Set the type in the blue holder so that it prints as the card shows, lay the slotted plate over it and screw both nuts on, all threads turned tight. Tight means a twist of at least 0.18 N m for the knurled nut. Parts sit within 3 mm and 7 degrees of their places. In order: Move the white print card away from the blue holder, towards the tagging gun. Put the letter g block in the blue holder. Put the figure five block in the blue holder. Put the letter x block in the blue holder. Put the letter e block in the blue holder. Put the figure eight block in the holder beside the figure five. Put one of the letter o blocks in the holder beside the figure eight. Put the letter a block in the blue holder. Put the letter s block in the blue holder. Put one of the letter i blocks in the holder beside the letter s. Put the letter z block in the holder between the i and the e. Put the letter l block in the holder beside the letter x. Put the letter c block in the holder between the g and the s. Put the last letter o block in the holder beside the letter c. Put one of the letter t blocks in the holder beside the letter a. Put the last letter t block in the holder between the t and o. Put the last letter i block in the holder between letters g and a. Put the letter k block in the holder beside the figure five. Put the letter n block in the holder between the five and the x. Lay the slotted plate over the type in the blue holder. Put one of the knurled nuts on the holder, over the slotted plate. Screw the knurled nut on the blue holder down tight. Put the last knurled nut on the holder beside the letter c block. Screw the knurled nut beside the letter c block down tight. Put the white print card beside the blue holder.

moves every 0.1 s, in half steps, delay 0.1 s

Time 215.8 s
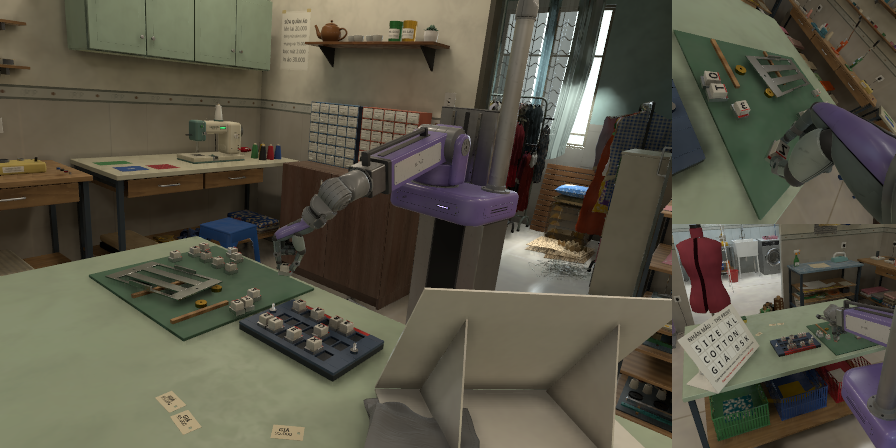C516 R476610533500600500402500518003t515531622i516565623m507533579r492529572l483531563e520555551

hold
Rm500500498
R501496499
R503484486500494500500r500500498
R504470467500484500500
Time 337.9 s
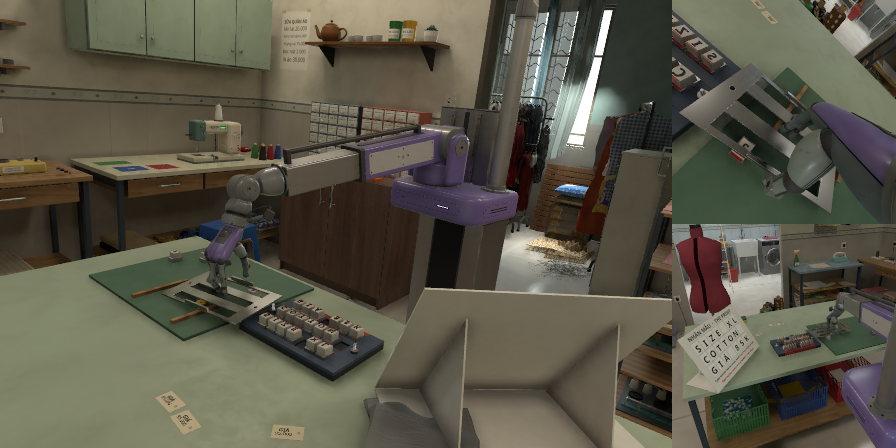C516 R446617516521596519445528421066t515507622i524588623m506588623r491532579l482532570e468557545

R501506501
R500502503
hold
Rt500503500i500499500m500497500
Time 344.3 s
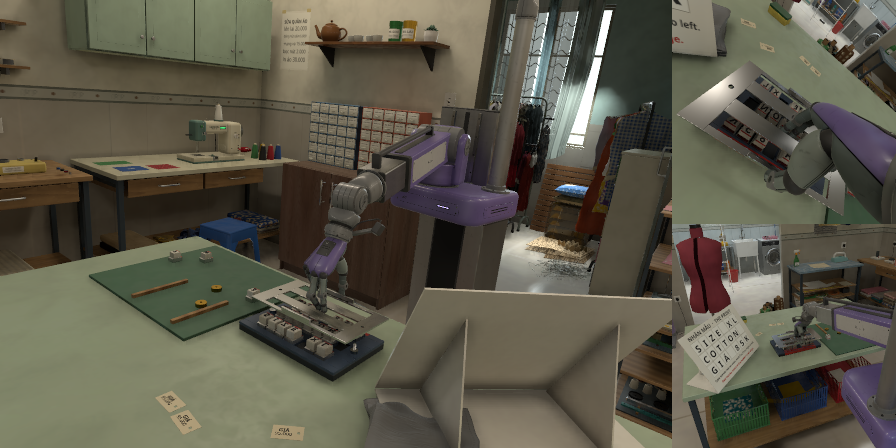C516 R507610487517598509437518424055t515512622i524582623m507581623r492528565l483531557e525552528

R503512503
R500516503500500503500
R499514501
R500512503
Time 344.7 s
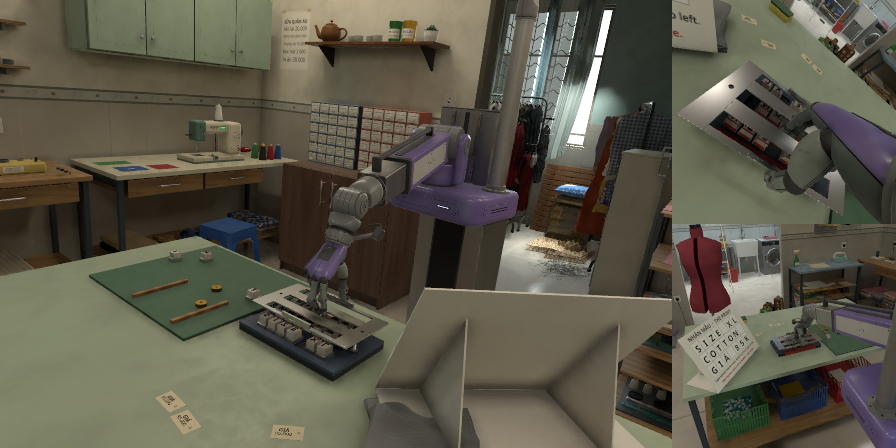C516 R507613487516598509437517424055t515512622i524582623m507581623r492528565l483531557e526554528

R500510503
R500506503
hold
R500498503
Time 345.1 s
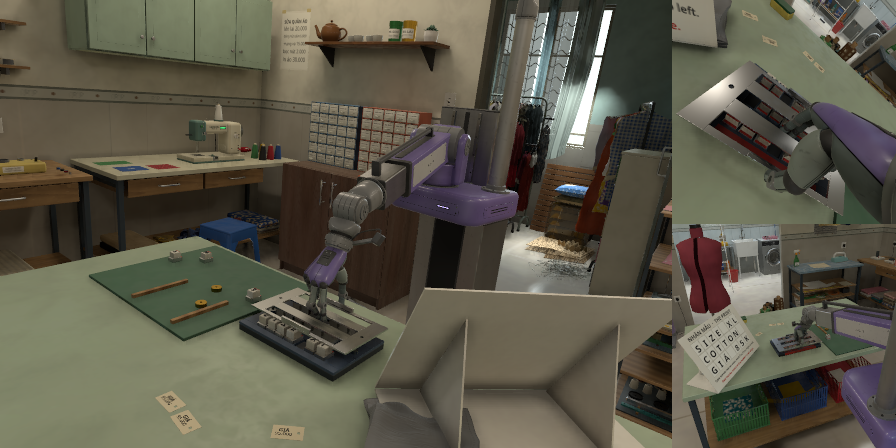C516 R507616487516598509437517424055t515512622i524582623m507581623r492528565l483531557e526557528

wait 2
R500498503500500500500t502525494i499486499m499486497r500500498
Rt501509499i500495500m500495499r500500499
Rt500499500i500501500m500501500r500500501
Rr500500501
Rt500499500r500500499
Ri500501500m500501500r500500499
Rt500498500i500503500m500502500
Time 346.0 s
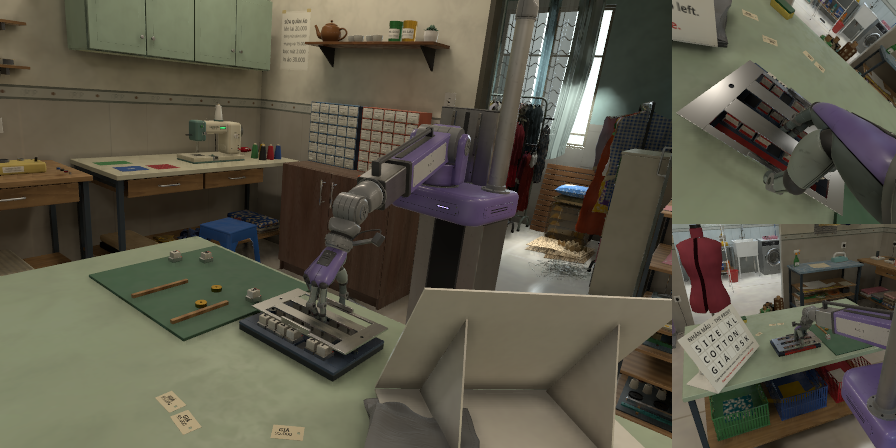C516 R507616487516598509437517424059t515510623i524585623m506584623r492528566l483531557e526557528

Rt500495500i500505500m500506500r500500503l500500503
Rt500497499i500503500m500504500r500501506l500500505
Rm500502500l499501510
Ri500499500r500500505l499501506
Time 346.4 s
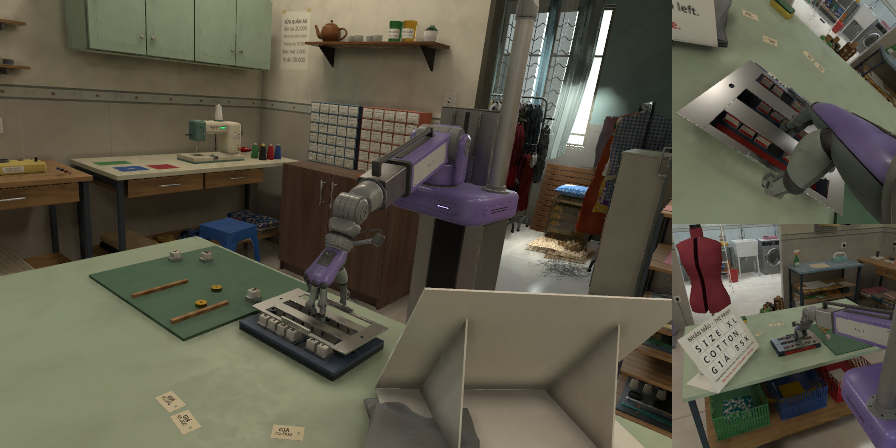C516 R507616488516598509437517424067t515506622i524589623m507588623r492529570l483531561e526557528

Rr500501503
R499496501r499501503l500501502
R499490501r499502504l500501505
R500482503
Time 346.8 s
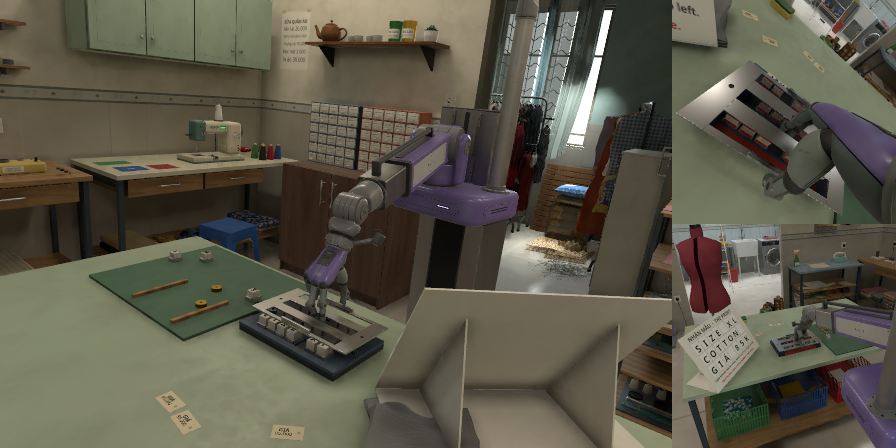C516 R507616487516598509437517424067t515507622i524588623m507588623r492530575l482532566e526557528

R500474503
R500468500i500497500m500498500
R497462494t500503500i500493500m500495500
R493458487499500501500t500507500i500490500m500492500
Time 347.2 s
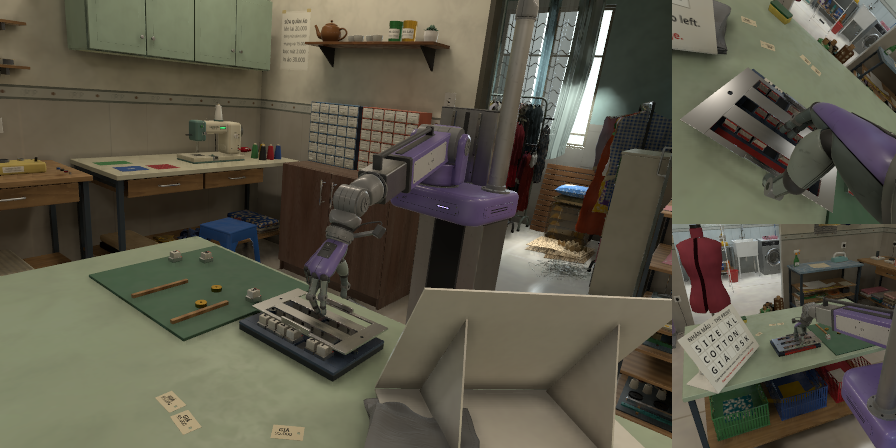C516 R507610487516598509437517424065t515507622i524586623m507587623r491531578l482532570e526553528

R488462478496500504500t500510500i500489500m500490500
R484468468496500507500t500510500i500489500m500489500
R480478461496500507500t500507500i500489500m500489500
R478488459496500507500t500506500i500489500m500489500
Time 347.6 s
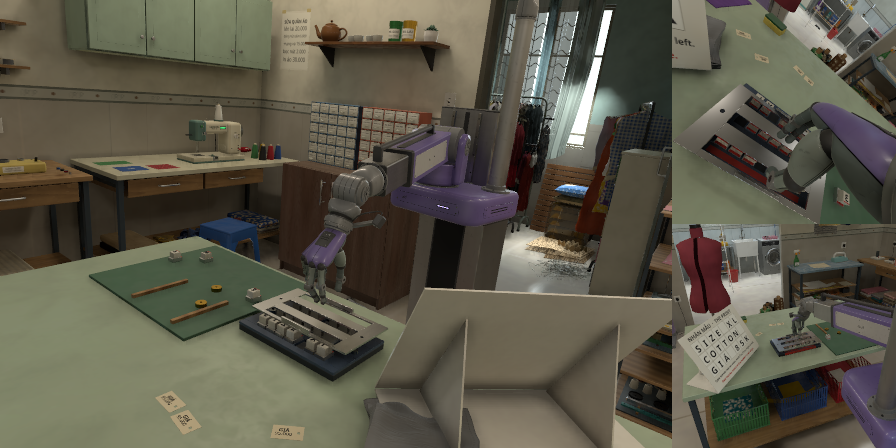C516 R504603481513599507437514424042t515517622i524573623m506575623r491531578l482532570e525547524

R478494456494498509500t500506500i500496500
R478496456494498509500t500506500i500496500m500495500
R478498456494500509500t500508500m500496500
R478502459494500509500t500509500
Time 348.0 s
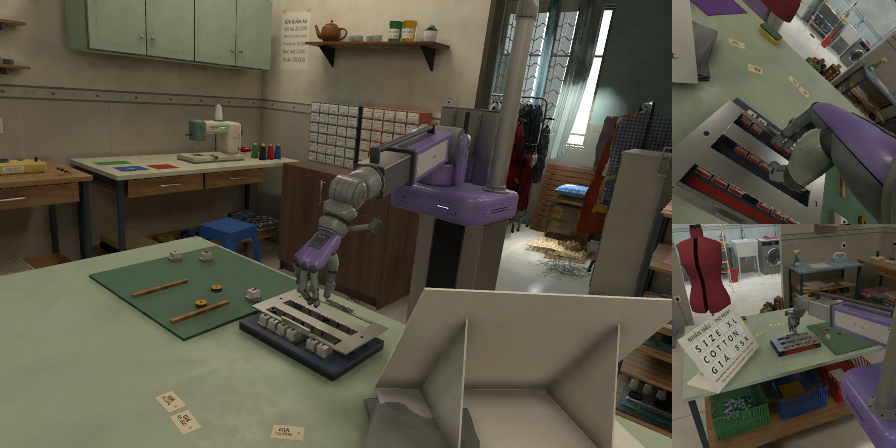C516 R499603472507600504437508423026t515524622i524565623m506565623r491531578l482532570e523547516

R480510461494500509500t501507498i499495499m500495498r500500499l501500500
R480518464494500509500t500499500i500499500m500499500r501500500l501500501
R485526472494500506500t500501500r501500500
R491530483496500504500t500505499i500498500m500498500r500500499
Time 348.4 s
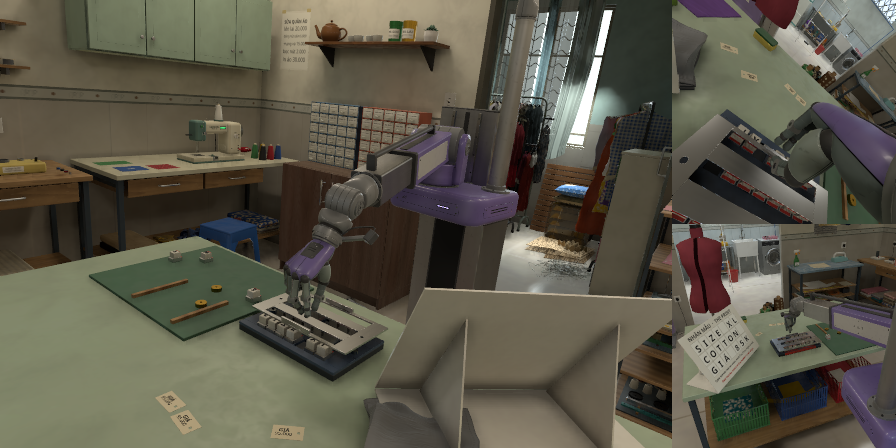C516 R495606463501600501437502423017t515530621i524562623m506562622r492531578l482532570e521551509

R496518493t502518494i499491498m499491496r500499496l501499497
Rt500500501i500501500m500501500r499500500l500500501
R500498503t499495502
Rl500501502
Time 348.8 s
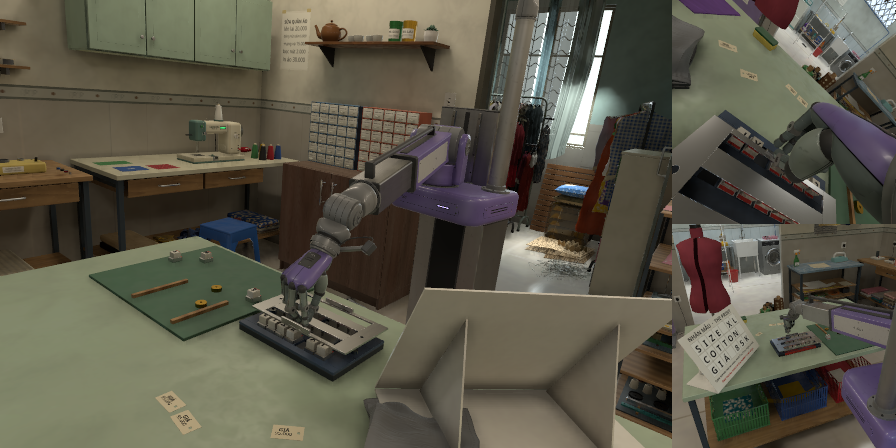C516 R494609461500600500436500423006t516538620i523559622m506559621r491531577l482532569e520555507

hold
hold
hold
R500508503
R500516503
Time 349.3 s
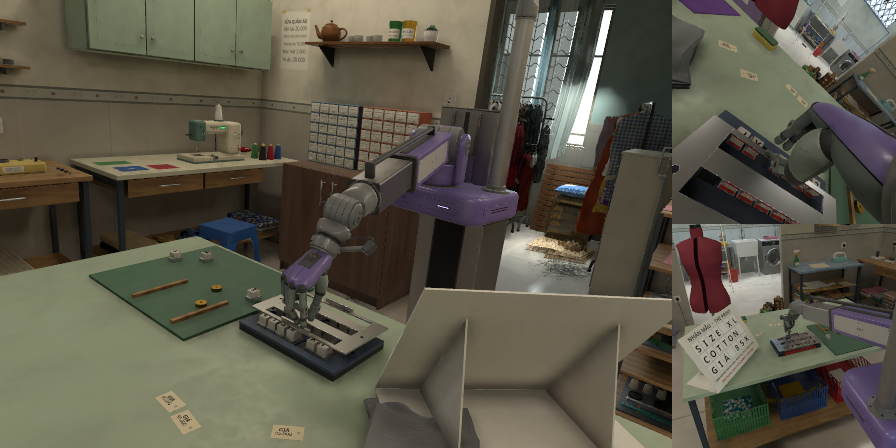C516 R494609461500600500436500423016t515532622i524563623m506563623r491531579l482532570e520555507

R500520503
R500516503
R500512503
R500508503
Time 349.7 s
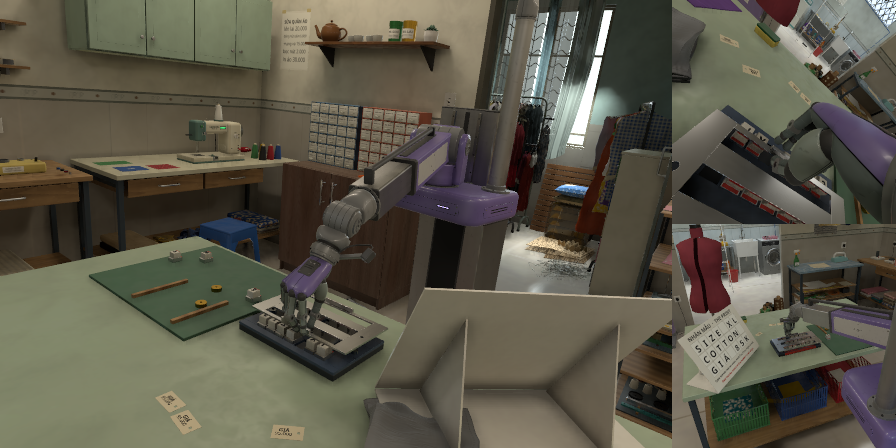C516 R494614461500600500436500423016t515532622i524563623m506563623r491531579l482532570e520558507

hold
hold
Rt500501500i500499500m500499500
Rt500505500i500495499m500495500
hold
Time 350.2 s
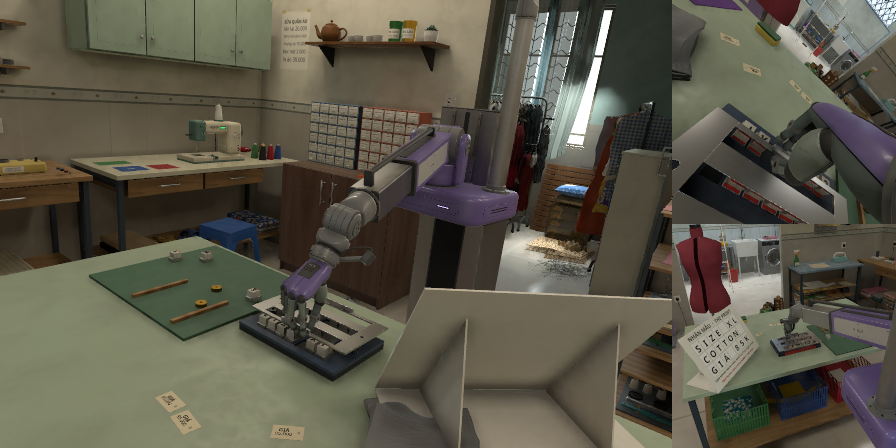C516 R494615461500600500436500423015t515532622i524562623m506562623r491531579l482532570e520560507

Rt500504500i500496499m500495500
Rt500503500m500495500
Rt500504500i500501500m500495500
Rt500499500m499500500
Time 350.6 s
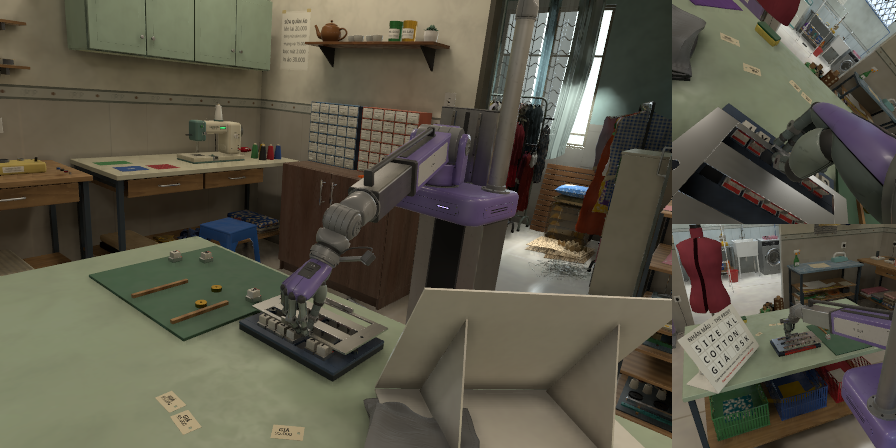C516 R494615461500600500436500423006t515537622i524558622m507557623r491531579l482532570e520560507

Rm500501499
hold
Rt501506498i500503500m500496498r500500499
Rt502518493i499497499m499490496r500499496l501499498
Rt504528486i498490497m499484493l501499496
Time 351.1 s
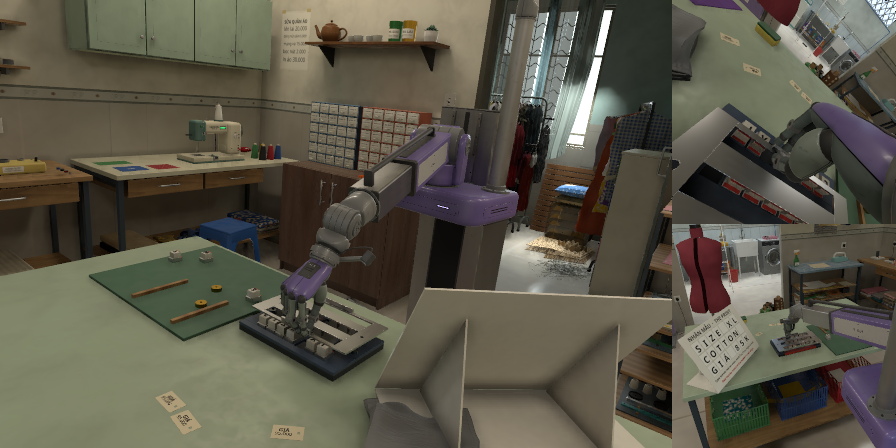C516 R494615461500600500436500423007t515536622i524560622m507557623r491531579l482532570e520560507

Rt504527485i498488496m498483491r500499496l502499496
R501494501497500503500t503525487m497481490r500499496l502500496
R503490503496498504500r500499496l502500496
R503484506492498506500t503525486i498491497r500499496l501499496
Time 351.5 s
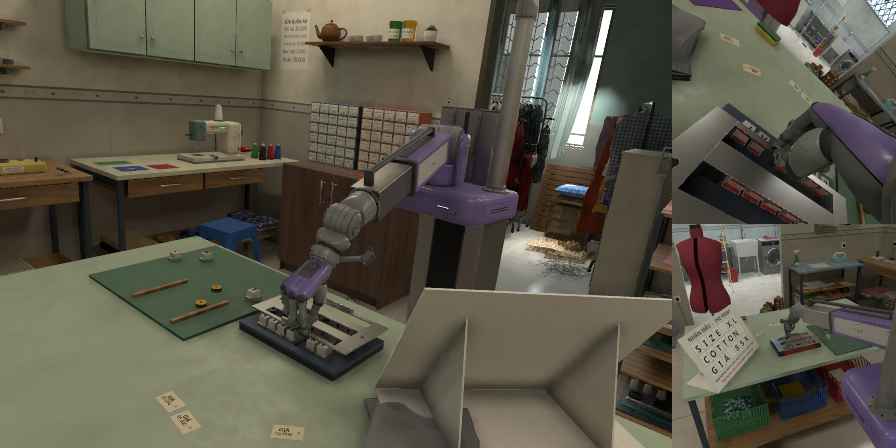C516 R494614461499600499437499423000t516542620i523557621m509556623r491530574l483531565e521560508

R503480506489500509500m498481489r500499496l501499496
R504480507486500512500r500499496l500499496
R506482508486500512500r500499496
R504484507487500510500r500499496l500500498
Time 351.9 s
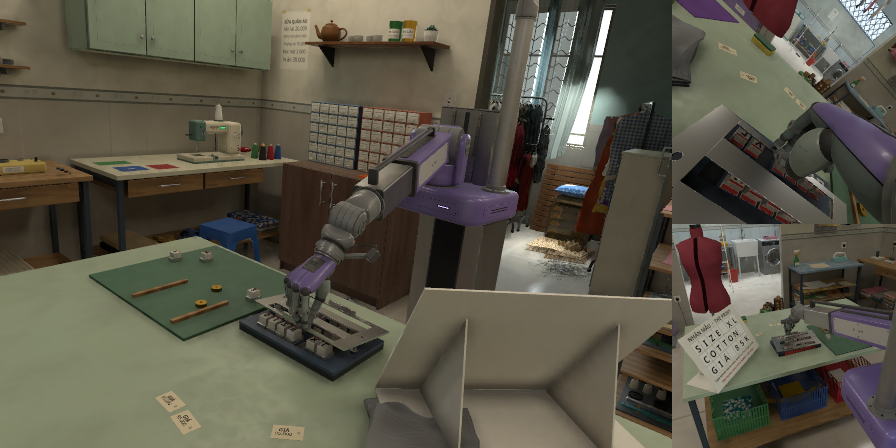C516 R495611462493599492438490423000t515542620i522557621m506556623r492529570l484530560e524559511

R503484506490500507500t503524487r500500496
R499490501492500506500
R494494497493500504500r500500497l501501499
R491498492494500506500
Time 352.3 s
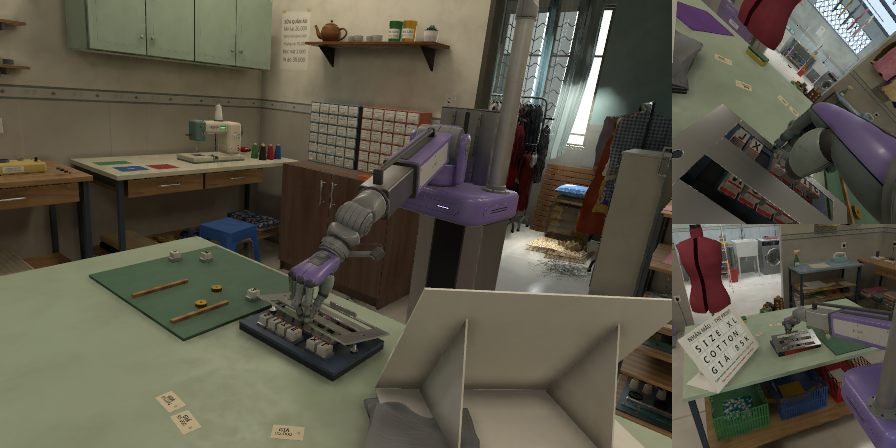C516 R495609462488598485439480423000t516542620i522557621m507556623r492528567l483530558e527560515

R490498490494500506500
R490498490492500506500t502524487r500501497
R489498492492500506500
R490498493493500504500
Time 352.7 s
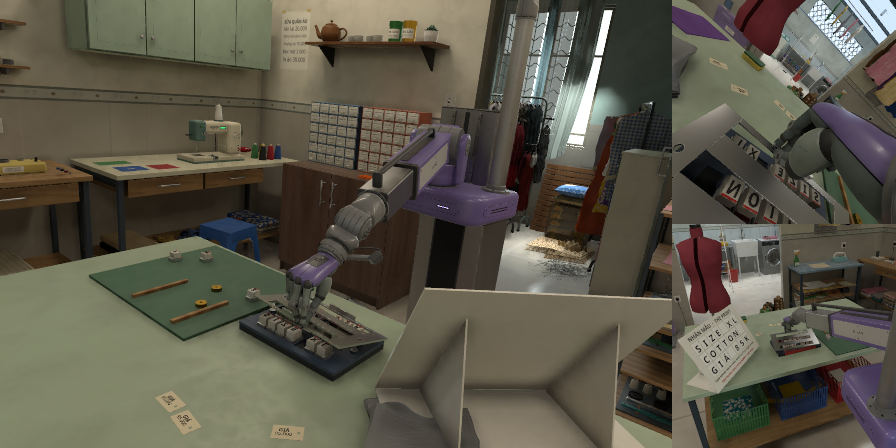C516 R493609459484597480440475424000t516542620i522558621m507555623r492528565l484531556e526562515

R494498494496500504500
R494496497500500500500
R494496497504500496500
hold
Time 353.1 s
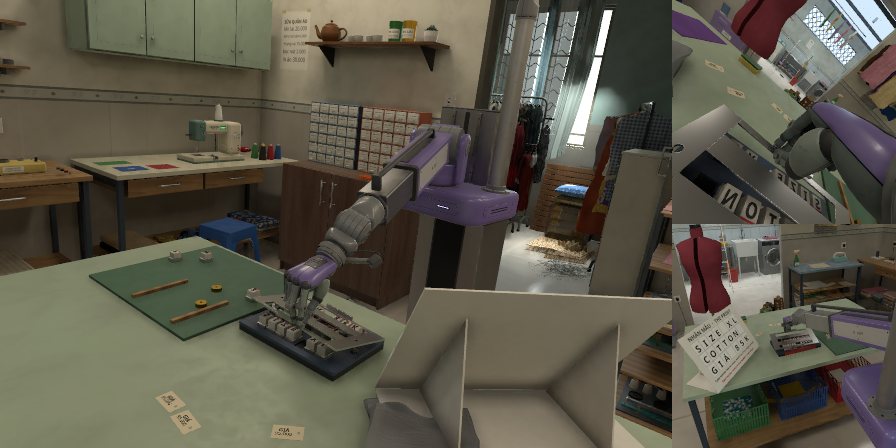C516 R492609458482596478440472425000t516542620i522558622m507555623r492529564l484531556e526563514

R500498503
R503498506
R503498506t501523487i499489496l500500501
R501498504500500500500
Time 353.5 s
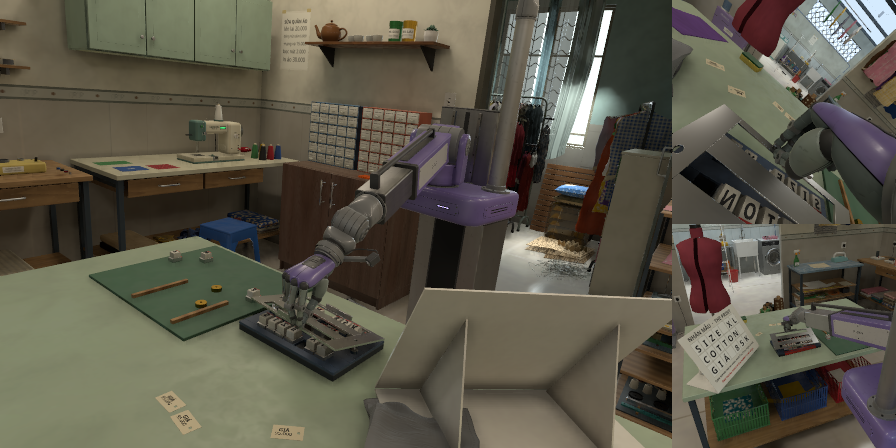C516 R492609458484597480440474425000t516542620i522558621m507555623r492529564l484531556e525562513

hold
hold
R500494503499500501500
R499492501497500503500
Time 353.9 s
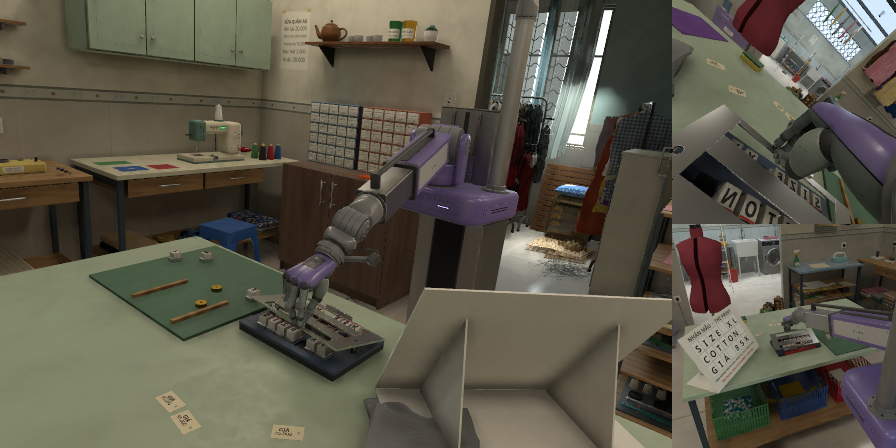C516 R492609458484597480440475425000t516542620i523558621m507555623r492529564l483531556e525562513

R497492500
R496496499
Rt500523488i499490497
hold
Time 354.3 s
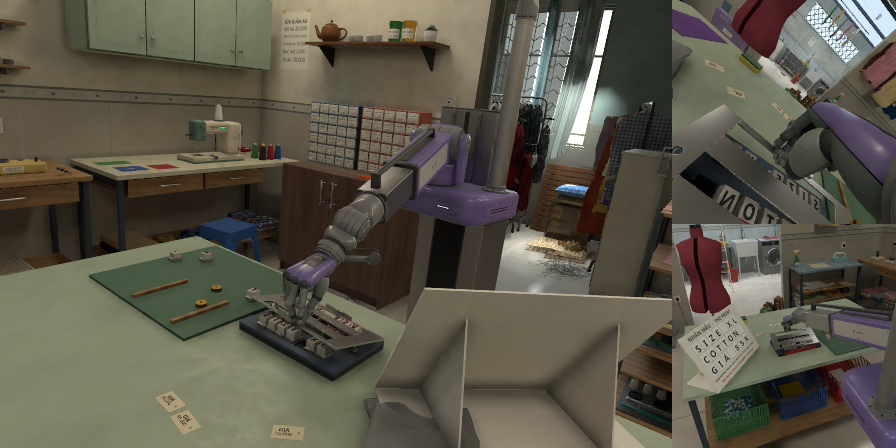C516 R492608458483596479440473425000t516542620i523557621m507555623r492529564l483531556e525562513

R501500504
R503502506501498499500
hold
hold
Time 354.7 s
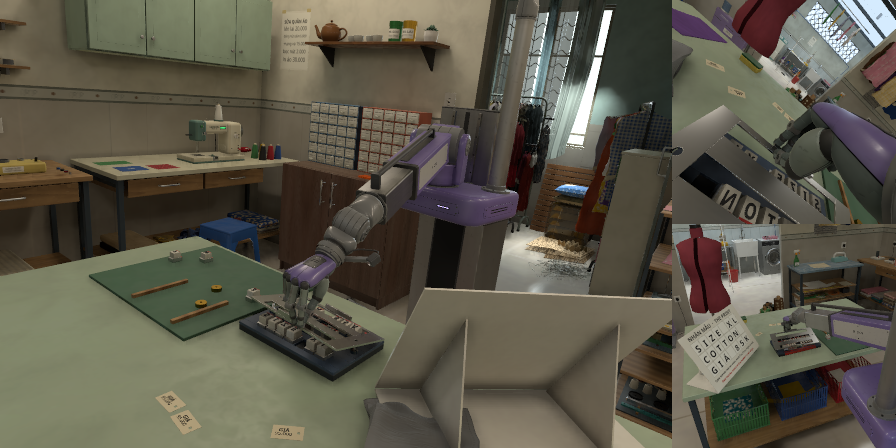C516 R492609458484597480440474424000t516542620i524557622m507555623r492529564l483531556e525562513

hold
hold
hold
R499494501499500501500
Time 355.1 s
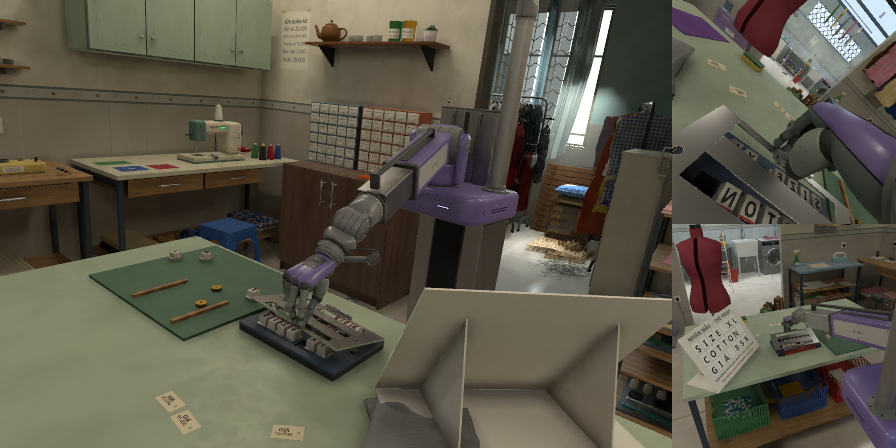C516 R492609458484597480440474424000t516542620i524557622m507555623r492529564l483531556e525562513

R497492500497500503500
R496492499
hold
R497496500
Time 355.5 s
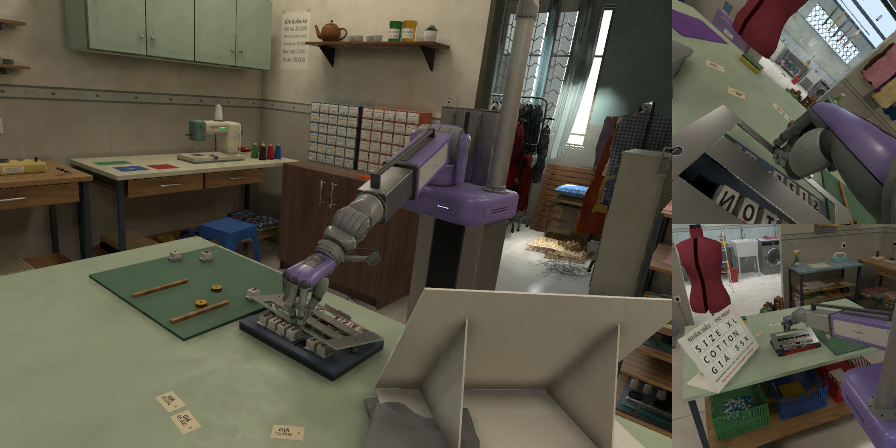C516 R491608457483596479440473424000t516542620i524557622m507555623r492529564l483531556e525562513

hold
R500500503500500500500t499522489m498482489
R502502507501500499500
R502502507
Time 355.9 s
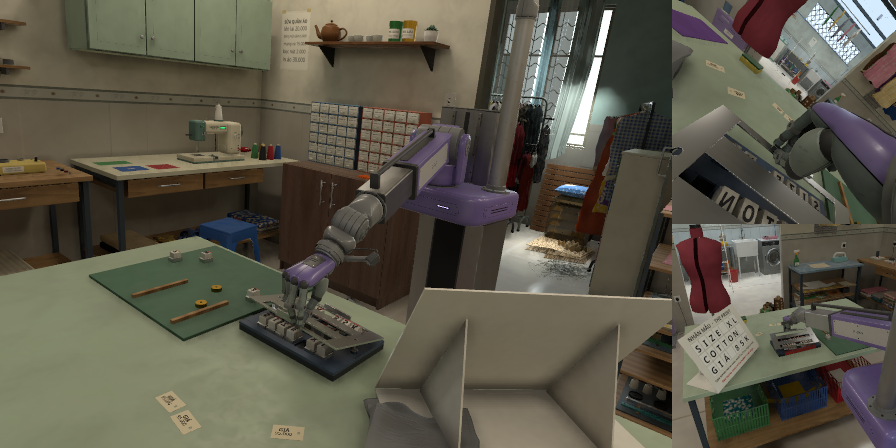C516 R492609457483596479440474424000t516542621i524557622m507555623r492529564l483531556e525562513

hold
hold
hold
hold
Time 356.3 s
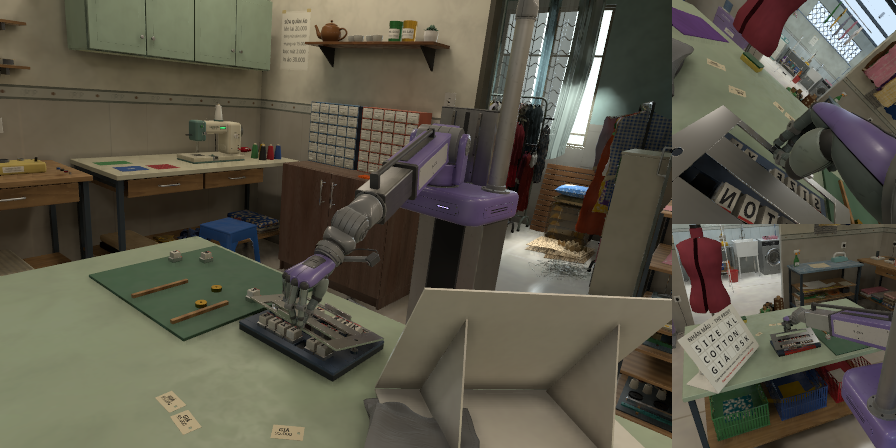C516 R492609458484597480440474424000t515542620i524557622m507555623r492529564l483531556e525562513

R499494501499500501500
R497492500497500503500
R497492497
R496494496t500524488i498489496m498481489
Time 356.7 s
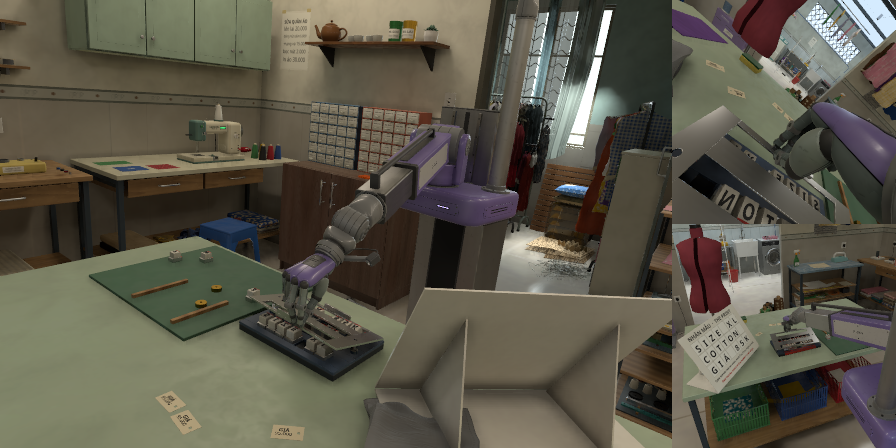C516 R491608458483596479440473424000t515541621i524557622m506555622r492529564l483531556e525562513

hold
hold
R500500506500500500500
R503504508501500499500
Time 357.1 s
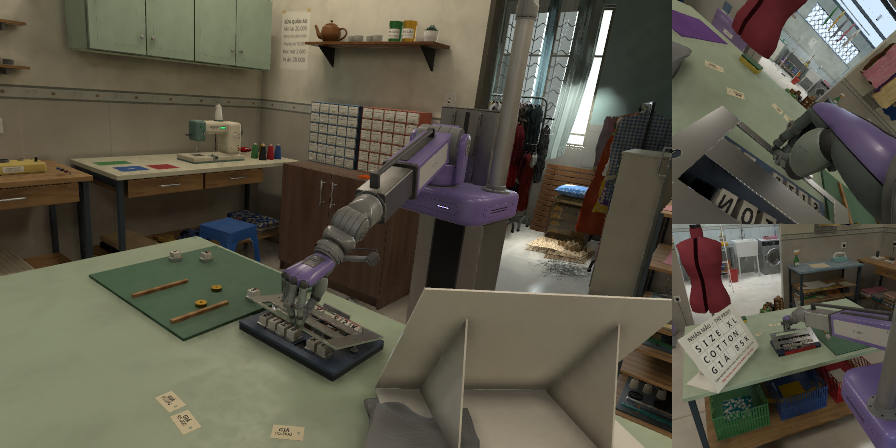C516 R491608457483596479440473424000t515541621i524556621m506554622r492529564l483531556e525562513

hold
hold
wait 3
R496498504500498500500
R494496506501496501500
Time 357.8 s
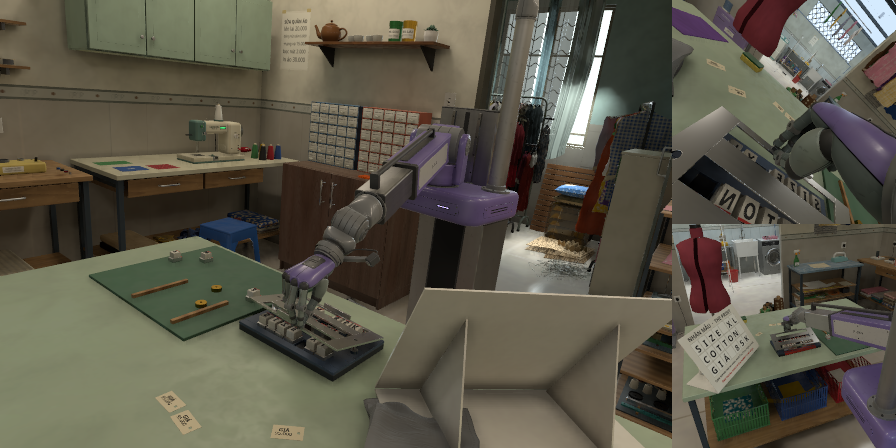C516 R492609458484597480440474424000t515541621i524556621m506554623r492529564l483531556e525562513

R496496504
hold
hold
hold
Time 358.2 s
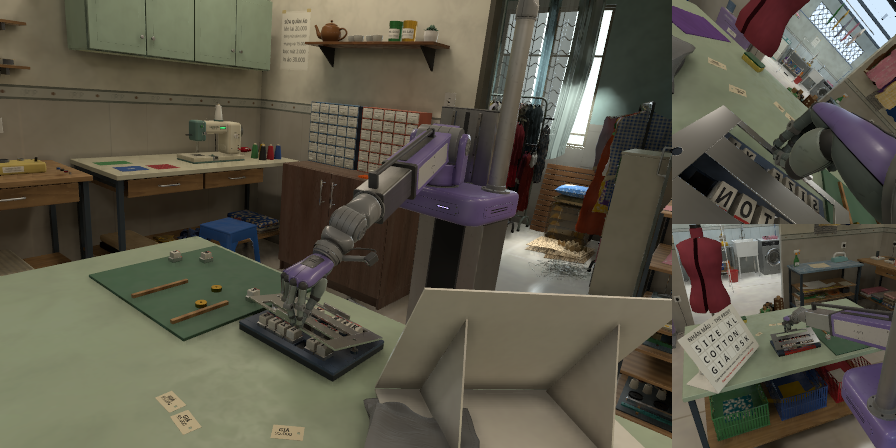C516 R491609458484597481441475423000t515541621i524556621m506554622r492529564l483531556e524562513

hold
R497498503500498500500
R496498501500496500500
R496500501500496500500
R497502500503498500500
R497504500504498499500
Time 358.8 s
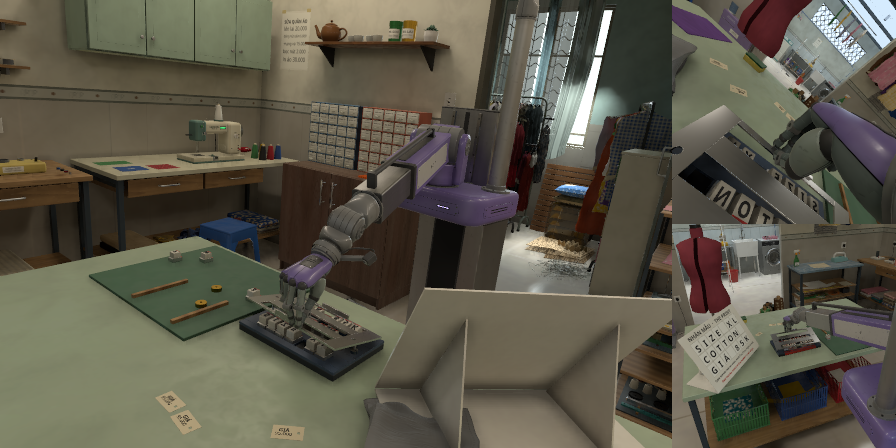C516 R490609458484597481443475422000t515541621i524556621m506554622r492529564l483531556e523562513

R497504500504500496500
R497504500506500494500
R497506500506500494500
R497508500507500496500
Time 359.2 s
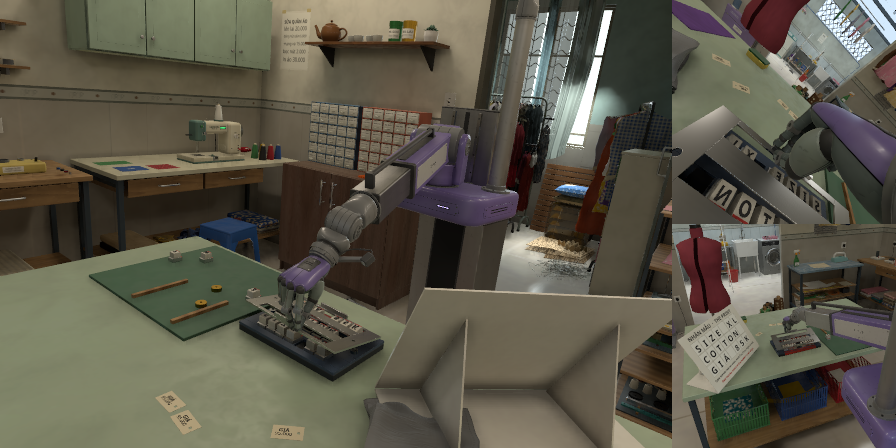C516 R490611458487598484442480421000t515541621i524556621m506554622r492529564l483531556e521562512

R497508500507500496500
R497508500506500494500
R497508500506500494500
hold
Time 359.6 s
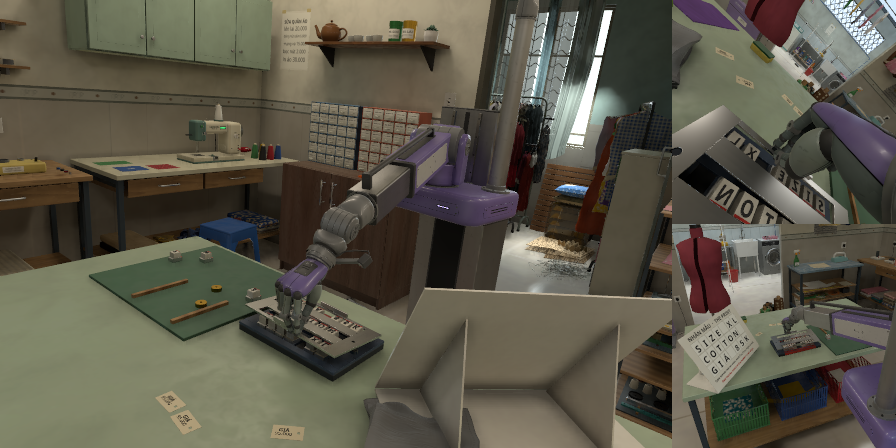C516 R490613457491599489442486420000t515541621i524556621m506554623r492529564l483531556e519562509

R499500501
hold
hold
R500498503500498500500
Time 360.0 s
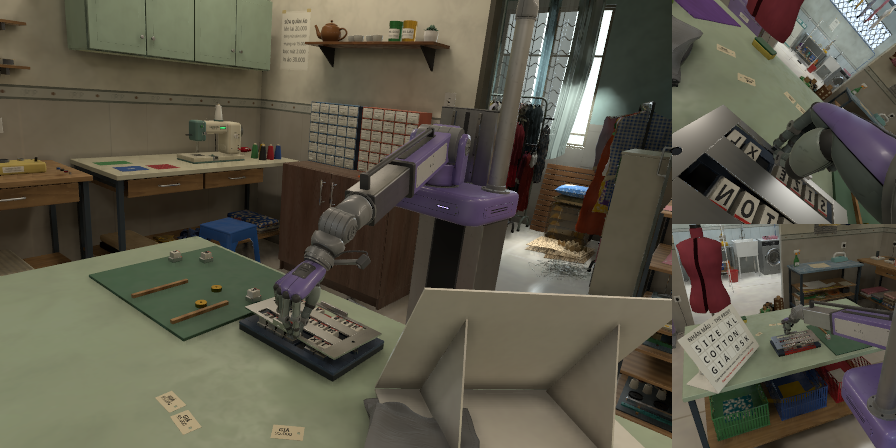C516 R490614457493599491441489420000t515541621i524556621m506554623r492529564l483531556e518562508

hold
R501498504499498501500
R503498503499496501500t499524489i497488496
R503498503
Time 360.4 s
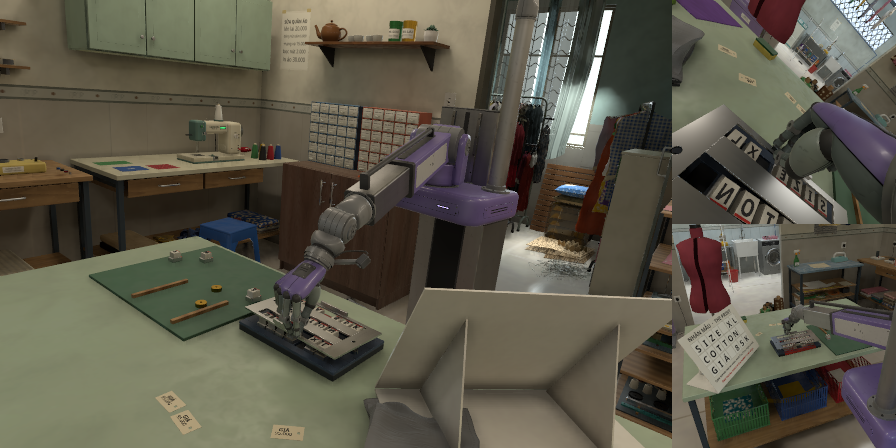C516 R490614457493599491442489419000t515541621i524556621m506554623r492529564l483531556e518562508

hold
R501500504
hold
R499500501
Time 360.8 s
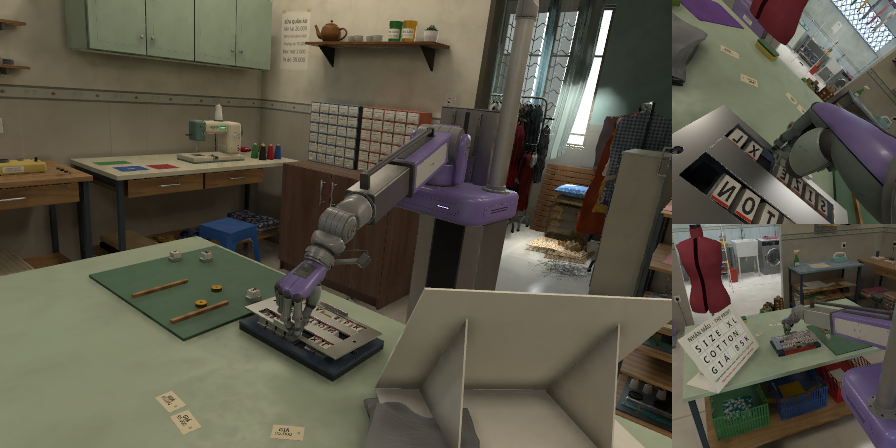C516 R491614457493599491443489418000t515541621i523557622m506555623r492529564l483531556e518562508

R497498500499502501500
R496496501
R493496502499504501500
hold
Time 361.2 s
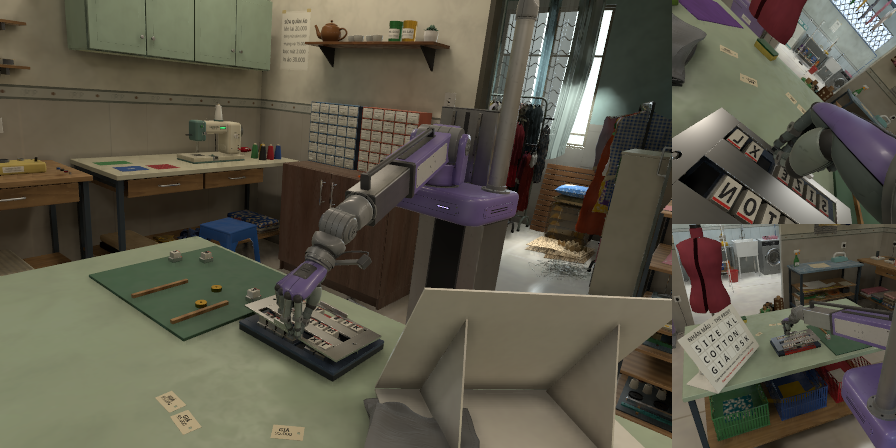C516 R491614457493599491442489419000t515541622i523556621m506554623r492529564l483531556e519562508

hold
R494496503500500500500
hold
hold
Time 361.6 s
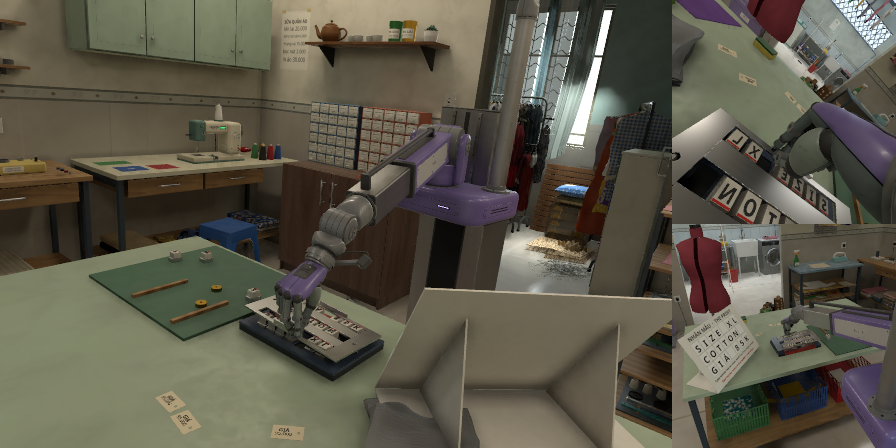C516 R490614457493599491442489420000t515540622i523556621m506554623r492529564l483531556e519562508

R496496501
R497496500
hold
R497496500499498501500
R497496500
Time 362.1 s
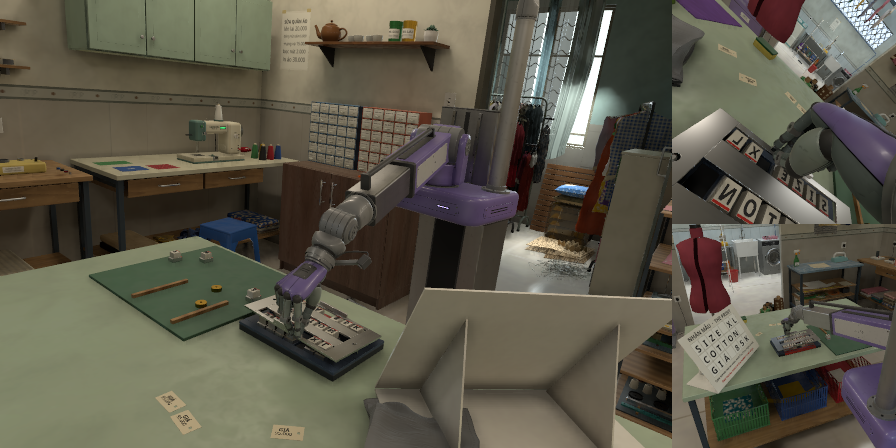C516 R490614457493599491442489420000t515540622i523556621m506554623r492529564l483531556e519562508

R497496500
hold
hold
Rt500526486i498491496
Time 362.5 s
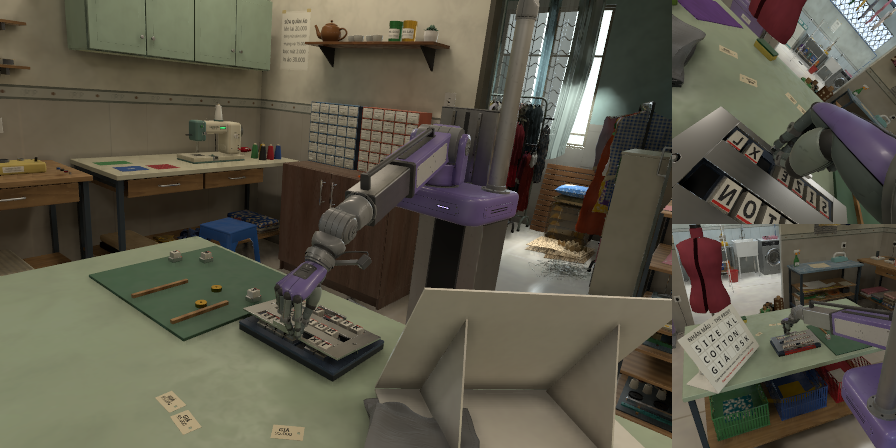C516 R490614457493599491442489419000t514540622i523555621m506554623r492529564l483531556e519562508

R496496504
R496496504500502500500
R494496506
hold
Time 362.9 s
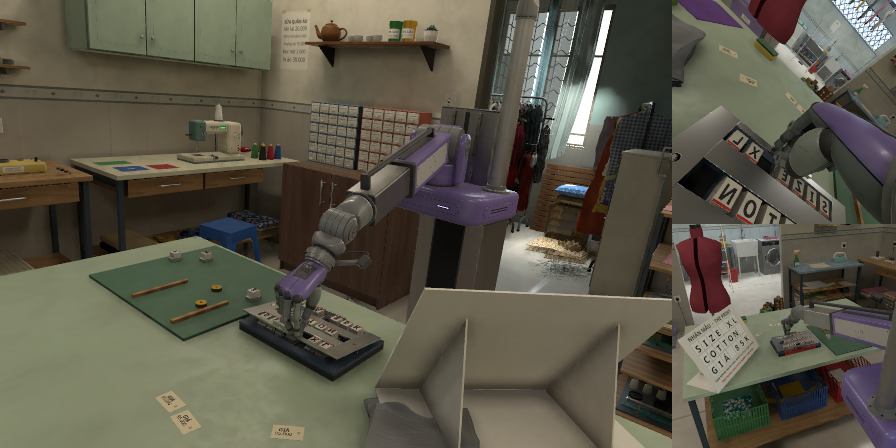C516 R490614457493599491442489419000t514540622i522555621m506554623r492529564l483531556e519562508

hold
hold
R494500503503500500500
R493506502506500497500
R493508502508500494500
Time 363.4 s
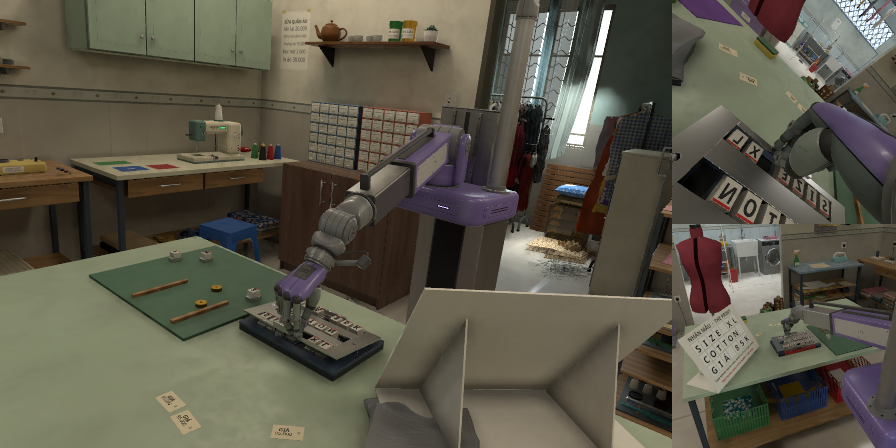C516 R490615457494600493442490419000t515540622i522555621m506554623r492529564l483531556e518562508

R493510502507500493500
R493508502506500494500
R493506502507502496500
R493504502
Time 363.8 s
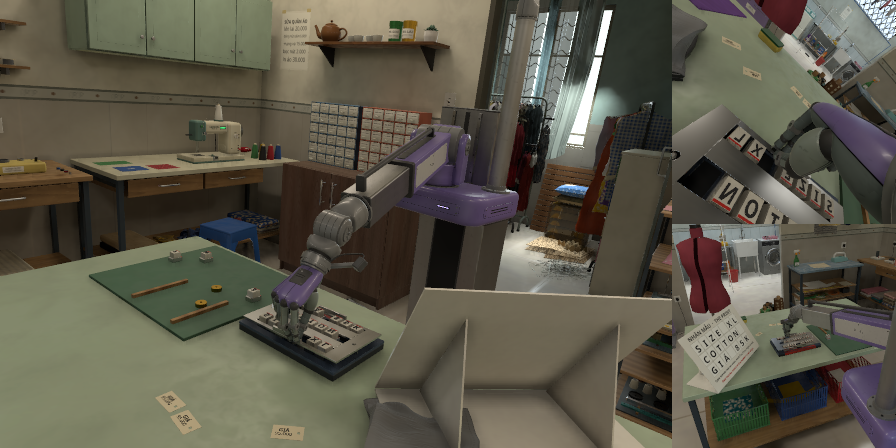C516 R490617457499600497442497419000t515540622i522555621m506554623r492529564l483531556e516563505

R493504502504500499500
R494504503
R494502503500500500500
hold
